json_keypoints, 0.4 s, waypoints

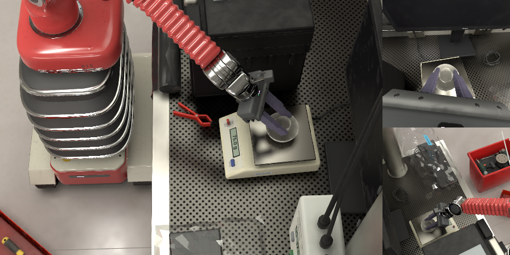R 483 684 137, 17 61 -77, 96 -27 0, 43. Camera 1271 473 1696, -45 -2 -89, 2 100 -4
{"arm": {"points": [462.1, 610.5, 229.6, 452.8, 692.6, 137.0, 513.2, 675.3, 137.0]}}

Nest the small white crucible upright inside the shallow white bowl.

{"arm": {"points": [462.4, 610.6, 221.5, 459.6, 691.0, 129.1, 507.3, 677.4, 129.1]}}
